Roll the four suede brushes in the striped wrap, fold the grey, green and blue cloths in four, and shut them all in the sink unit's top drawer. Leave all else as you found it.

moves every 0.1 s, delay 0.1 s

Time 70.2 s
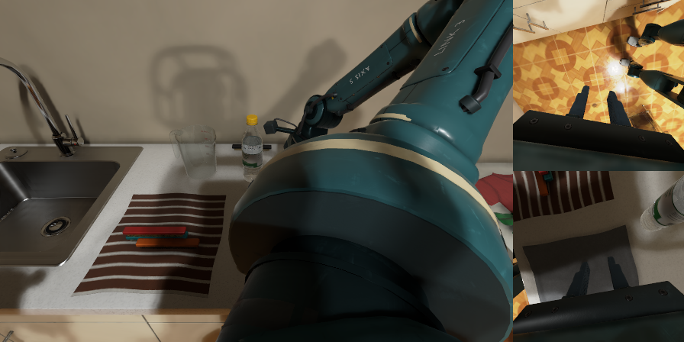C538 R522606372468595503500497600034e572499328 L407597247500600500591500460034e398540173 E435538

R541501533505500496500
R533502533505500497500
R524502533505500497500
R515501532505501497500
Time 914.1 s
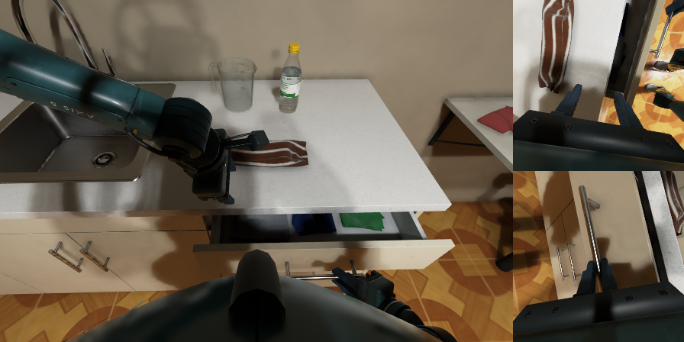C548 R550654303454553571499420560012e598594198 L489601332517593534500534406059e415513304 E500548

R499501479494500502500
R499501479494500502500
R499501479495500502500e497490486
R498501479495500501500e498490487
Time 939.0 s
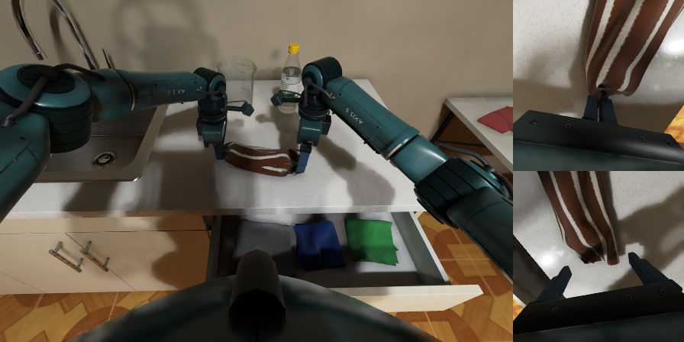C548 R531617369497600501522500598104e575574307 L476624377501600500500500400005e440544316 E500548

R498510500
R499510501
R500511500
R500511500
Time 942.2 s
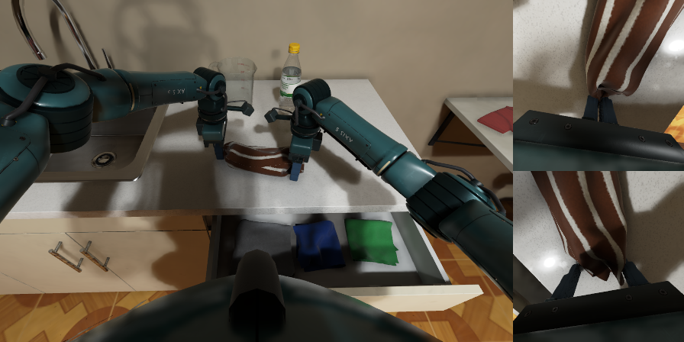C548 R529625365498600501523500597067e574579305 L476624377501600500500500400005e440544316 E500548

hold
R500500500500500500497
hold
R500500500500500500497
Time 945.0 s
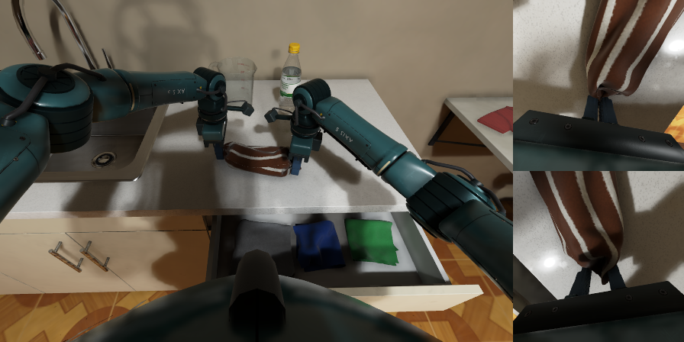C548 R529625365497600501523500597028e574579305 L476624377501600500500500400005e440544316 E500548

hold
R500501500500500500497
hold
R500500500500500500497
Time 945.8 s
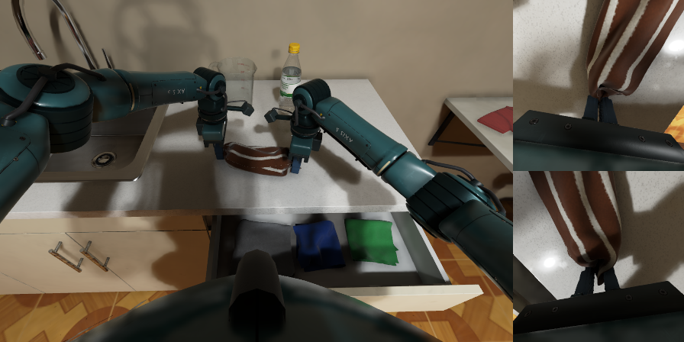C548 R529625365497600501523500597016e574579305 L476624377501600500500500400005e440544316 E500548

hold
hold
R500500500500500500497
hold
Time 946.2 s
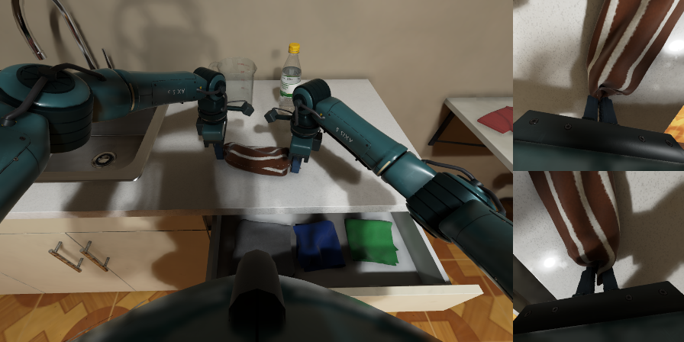C548 R528625365497600501523500597011e574579305 L476624377501600500500500400005e440544316 E500548

R500500500500500500497
hold
R500501500500500500497
hold
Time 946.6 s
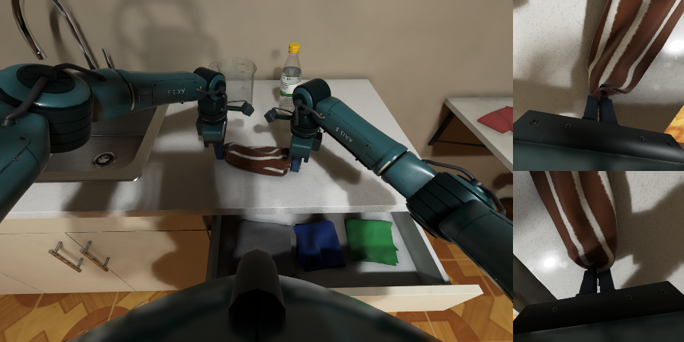C548 R528625365497600501523500597004e574579305 L476624377501600500500500400005e440544316 E500548

hold
hold
hold
R500501500500500500508
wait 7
R500501500500500500505 L500500501500500500497
hold
hold
L500500500500500500505
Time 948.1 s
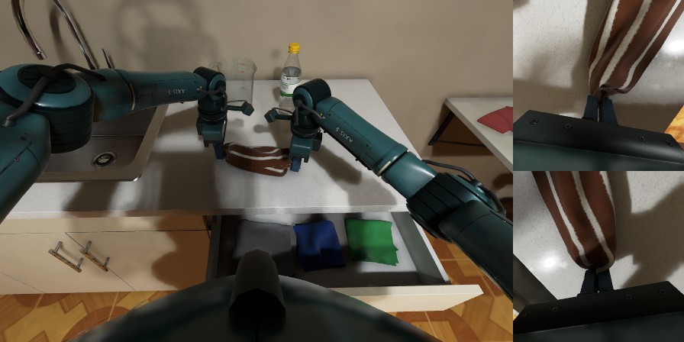C548 R528625365497600501523500597004e574579305 L476624377502600500500500400004e440544316 E500548

hold
R500500500 L499500500500500500505
R500497500 L500498500
R500494500 L500495500
R500491501 L500493500
R500489501500500500505 L500491499
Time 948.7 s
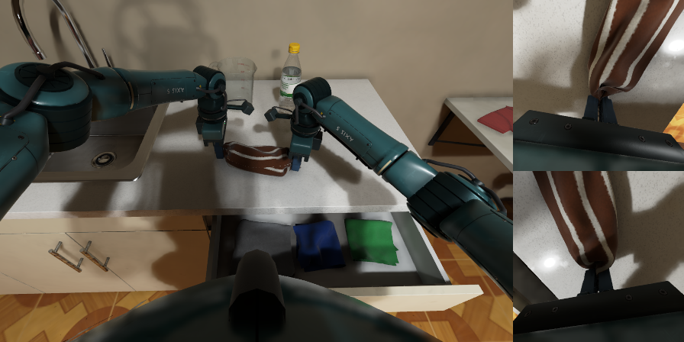C548 R528623365497600501523500597004e574578305 L476622377502600500500500400004e440543316 E500548

R500490500 L500491499
R500491500 L500492500
R500492500 L500493499
R500491500 L500492499
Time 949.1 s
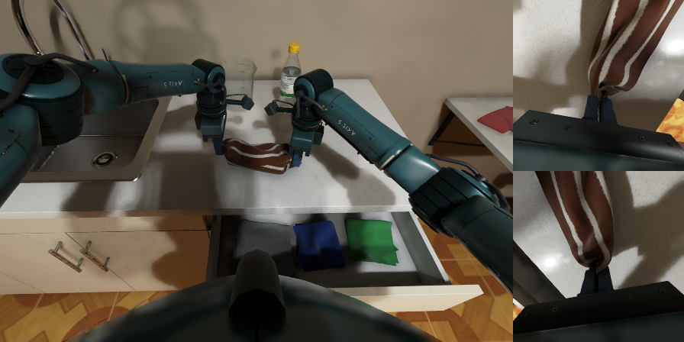C548 R528619365497600501523500597004e575577306 L476619377502600500500500400004e438541316 E500548

R500492500 L500492500
R500493500 L500493500
R500494500 L500494499
R500495500 L500496499
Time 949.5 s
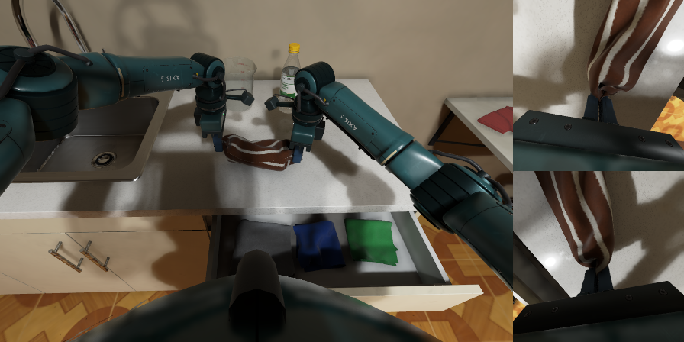C548 R528615365497600501523500597004e575575307 L476615377502600500500500400004e438539316 E500548

L500498500
L500499500
hold
hold
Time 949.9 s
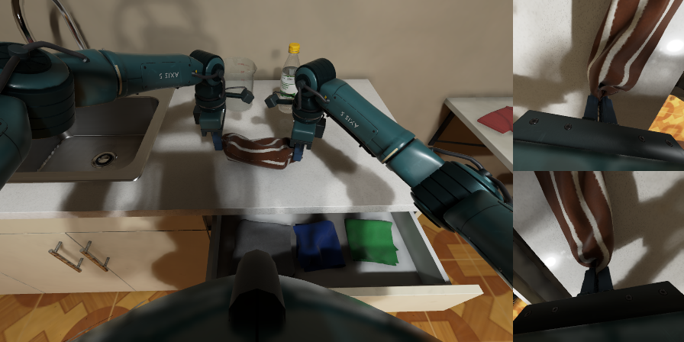C548 R528615365497600501523500597004e575575307 L476615376502600500500500400004e437538316 E500548

R503497497 L503497497
R506495495500499500500 L505495493
R509493492500498500500e514495499 L507493490
R510492490e517494498 L509492488
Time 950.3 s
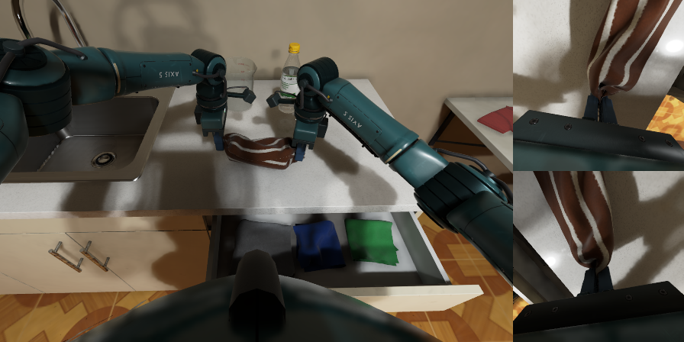C548 R531613363497600501521500598004e579575306 L478613374502600500500500400004e436536315 E500548

R511492490499499500500e518494497 L511492487
R513493489499498500500e520493497 L512493486
R515494488500498500500e524492495 L513495484e500489499
R516497486500498500500e525492493 L515497483
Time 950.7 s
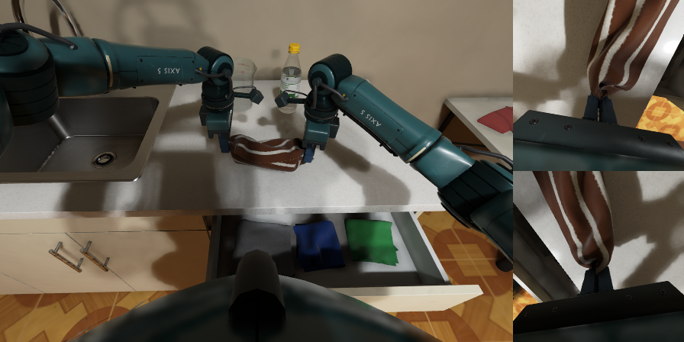C548 R536610359497600501519500598004e588572304 L483610368502600500500500400004e435532315 E500548

R519498484 L518498481
R521498483499498500500 L520498480
R524499481499497500500e529494485 L523498477
R526499478e533491482 L526499475
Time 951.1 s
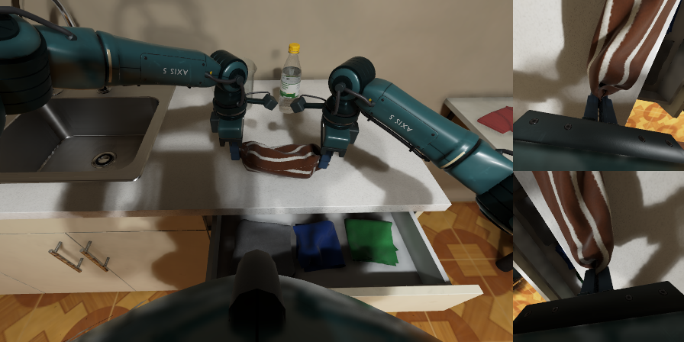C548 R546609351498600500516500599004e600570299 L493610359502600500500500400004e437528315 E500548

R528499477500498500500 L528499474
R529500477 L528499474
R529499478499498500500 L527499474
R528499477499497500500 L527499473
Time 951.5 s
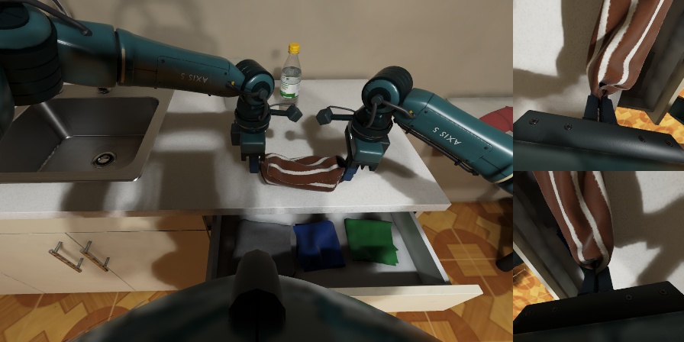C548 R557609342497600501513500599004e613567289 L504609349502600500500500400004e443526315 E500548

R526499478500497500500 L526499474
R525500478500498500500 L525500475
R524501478499498500500 L524501474
R523501478499497500500 L523502474
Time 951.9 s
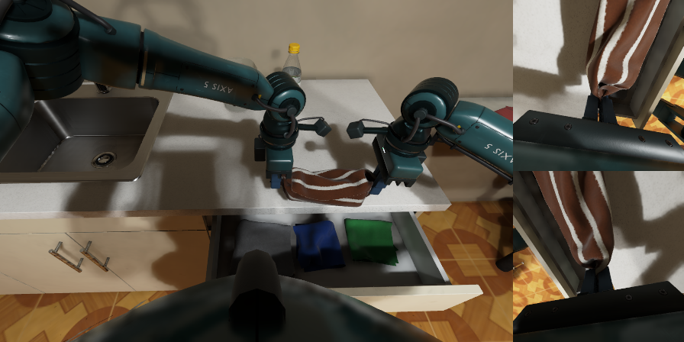C548 R569609332497600500510500600004e623564277 L516609337502600500500500400004e451524314 E500548

R524502477499497500500 L523503473499500500500
R524504476499497500500 L523503472e521498497
R523505477499497500500 L522505472499500500500e521498496
R522506478499498500500 L521506474499500500500
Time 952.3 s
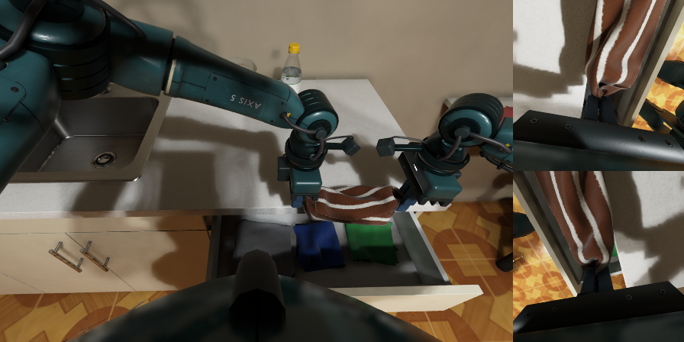C548 R580611321497600499504501600004e631558265 L527611324502600499500499400004e460524313 E500548

R519506481498498500500 L518506477498500500500
R516507484498498500500 L515507480
R511508488499498500500 L512508486
R508509491499499500500 L508509489499500500500
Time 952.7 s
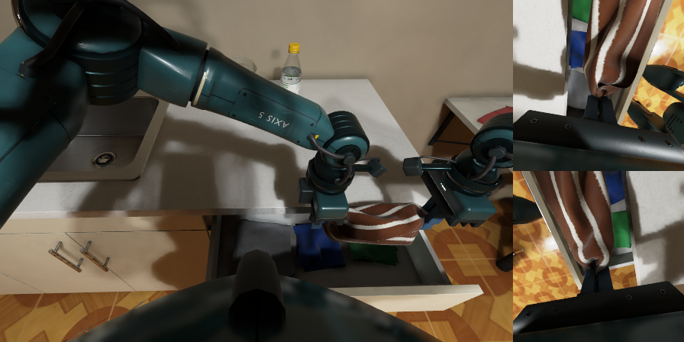C548 R588614314497600497501503600004e635553256 L534614315501600497500497400004e467526312 E500548

R506511494499499500500 L506511492498500500500
R505514495499499500500 L505514494
R505517496499499500500 L504517495499500500500e504516501
R504518497499499500500 L504518495499500499500e502520502
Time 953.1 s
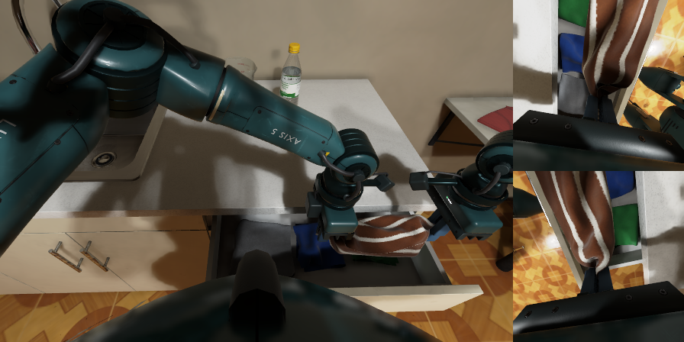C548 R590619311497600495500505600004e636552254 L536619312501600495500495400004e470531312 E500548

R503519497499499500500 L503518496499500499500e502518501
R502518497499499500500 L502517497499500500500e503516500
R502514498 L502514497e501514500
R502510499499500500500 L502510497e501512501
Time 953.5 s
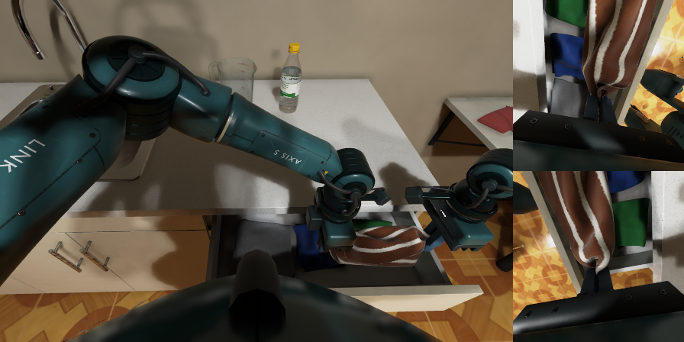C548 R591627310497600493499507600004e635555254 L538627310502600493500493400004e471539312 E500548

L501505499
R500501500 L500501500
hold
hold
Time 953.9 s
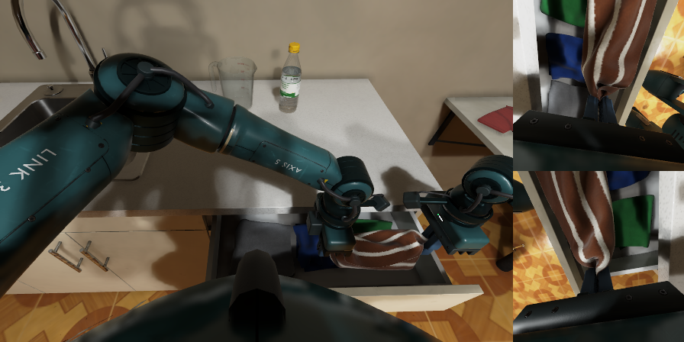C548 R591629310497600493499507600004e635555254 L538629310502600493500493400004e471540312 E500548

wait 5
R500504500 L500504500
R500509499 L500509500e499512500
R500514499 L500513500e498518500
R500516500 L500515500e500517499
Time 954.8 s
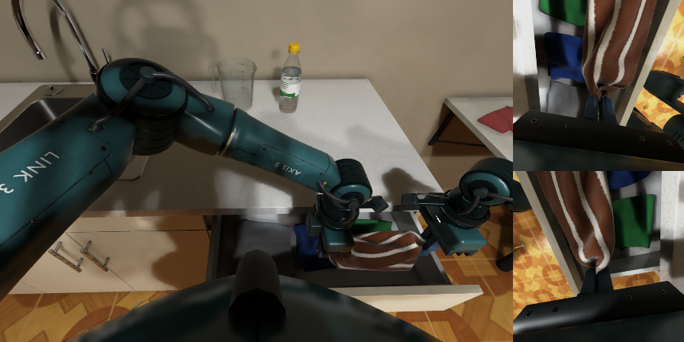C548 R591632310497600493499507600004e635557255 L538632310502600493500493400004e470545312 E500548

R500518500 L500518500e501516498
R501518500 L500518500e500518498
R500517500 L500517500e497520498
R500516500 L500516500
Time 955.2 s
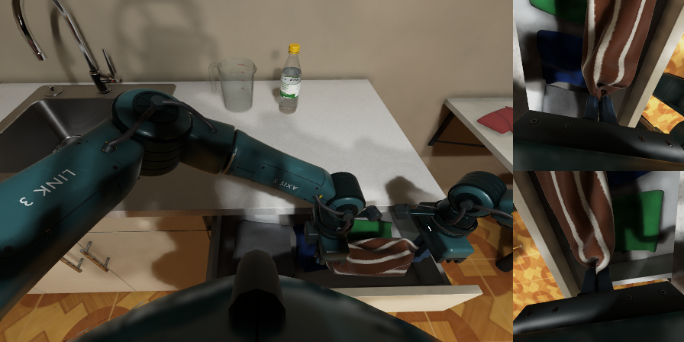C548 R591641310497600493499507600004e634560256 L538640310501600493500493400004e470553311 E500548

R500514499 L500515499
R500513499 L500513499
R501511500 L500510499
R500509500 L501509500e499512497
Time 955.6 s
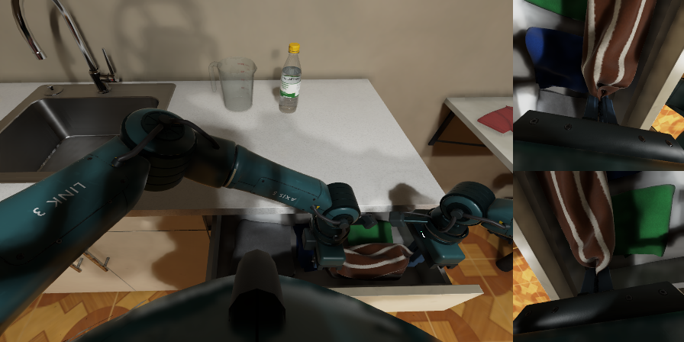C548 R591646309497600493499507600004e633562256 L538646310501600493500493400004e471557310 E500548

R500508499 L501508499e497514497
R500508499 L500508499e498512497
R500508499 L500508500
R500507499 L500507500
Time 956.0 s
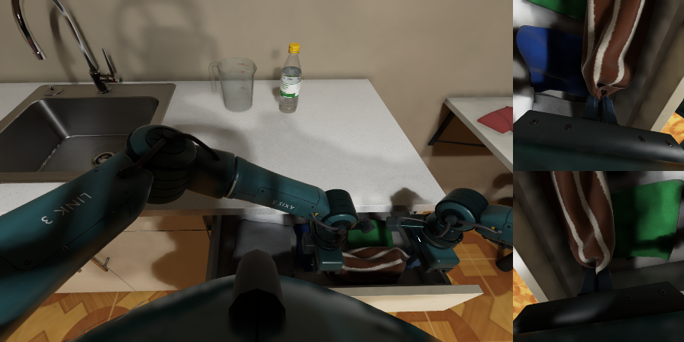C548 R591650309497600493499507600004e632564257 L538650310501600493500493400004e471562309 E500548

R500506500 L500506499
R500505500 L500505499
R500504499 L500505499
R500503499 L500504499
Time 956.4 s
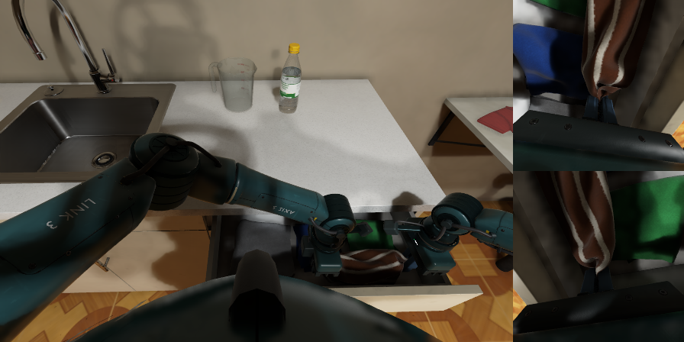C548 R591653309497600493499507600004e632565257 L538653309501600493500493400004e471564308 E500548

R500502500
hold
hold
hold
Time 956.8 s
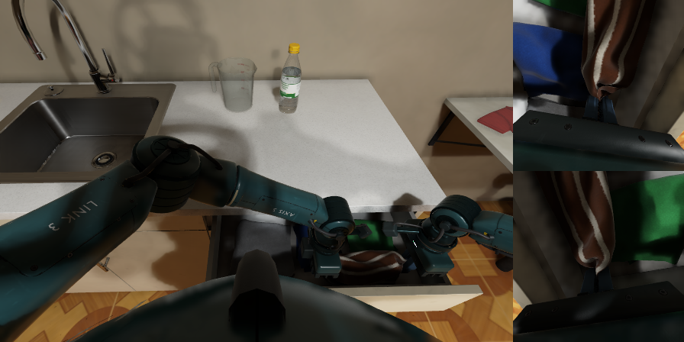C548 R591653309497600493499507600004e631566257 L538653309501600493500493400004e471564308 E500548

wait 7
R500501500 L500501500
R500502500 L500502500
R500502500 L500502500
R500502500500500500510 L500502500499500500510
R500501500500500500504 L500501499499500500504
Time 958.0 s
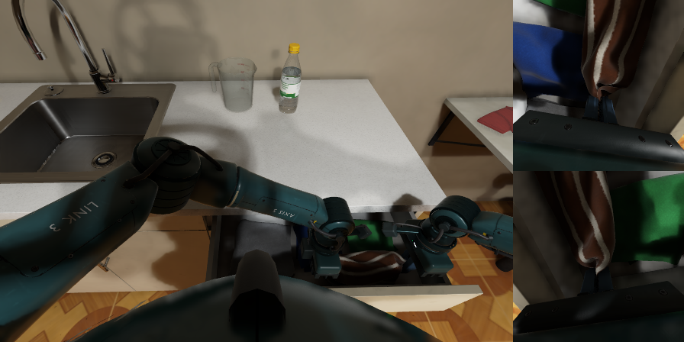C548 R591654309497600493499507600004e631566257 L538654309501600493500493400005e471565307 E500548

R500500499500500500508 L500500498500500500506
R500499498 L499499498
R501499497500500500519 L499499498500500500518
R501500497 L499499498
